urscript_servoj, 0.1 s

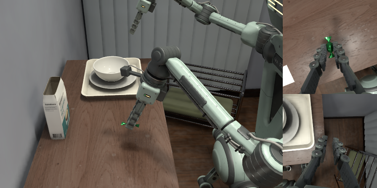R joints 90 61 -56 90 -110 107 35, 614 -431 951, 38 -15 -91, -26 -96 5, 15. L joints 91 40 -69 96 -102 95 41, 638 150 889, 37 -8 -93, -21 -98 0, 17. Torso joints 217. Camera 649 818 1443, -5 -82 -56, -100 6 0
servoj([1.5669, 1.0582, -0.9776, 1.5628, -1.9146, 1.8707, 0.6082]) # right
rq_move(222) # right
servoj([1.5969, 0.6921, -1.2063, 1.6714, -1.7780, 1.6627, 0.7166]) # left
rq_move(218) # left
set_torso([0.217])

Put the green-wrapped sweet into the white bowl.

servoj([1.5665, 1.0587, -0.9773, 1.5626, -1.9139, 1.8699, 0.6078]) # right
servoj([1.6125, 0.5836, -1.2077, 1.6177, -1.7894, 1.6388, 0.6873]) # left
rq_move(233) # left
